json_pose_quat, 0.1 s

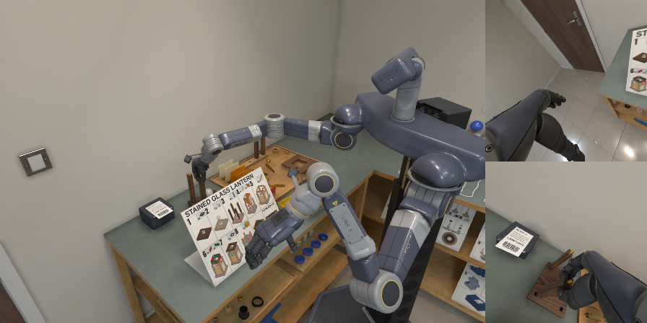R 639 -424 216, 0 0 -100, 37 -93 0, 15, tips 15 30 124, 24 60 126, 6 61 125, -10 42 56, -22 42 51. L 535 210 362, 0 0 -100, -100 0 0, 96, tips 15 12 123, 21 -106 124, 4 -106 125, -13 -107 122, -28 -104 102. Base. Camera 733 759 963, -20 -84 -49, -96 26 -4
{"right": {"position": [0.639, -0.424, 0.216], "rotation": [0.002, -0.982, -0.188, 0.001], "gripper": 0.015, "thumb": [0.015, 0.030, 0.124], "index": [0.024, 0.060, 0.126], "middle": [0.006, 0.061, 0.125], "ring": [-0.010, 0.042, 0.056], "little": [-0.022, 0.042, 0.051]}, "left": {"position": [0.535, 0.210, 0.362], "rotation": [0.001, 0.707, -0.707, -0.001], "gripper": 0.096, "thumb": [0.015, 0.012, 0.123], "index": [0.021, -0.106, 0.124], "middle": [0.004, -0.106, 0.125], "ring": [-0.013, -0.107, 0.122], "little": [-0.028, -0.104, 0.102]}, "base": [0.000, 0.000, 0.000]}

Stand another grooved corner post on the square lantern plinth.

{"right": {"position": [0.639, -0.424, 0.201], "rotation": [0.001, -0.982, -0.188, -0.001], "gripper": 0.001, "thumb": [0.016, 0.043, 0.121], "index": [0.023, 0.053, 0.123], "middle": [0.006, 0.055, 0.123], "ring": [-0.011, 0.043, 0.056]}, "left": {"rotation": [0.000, 0.707, -0.707, -0.001]}}
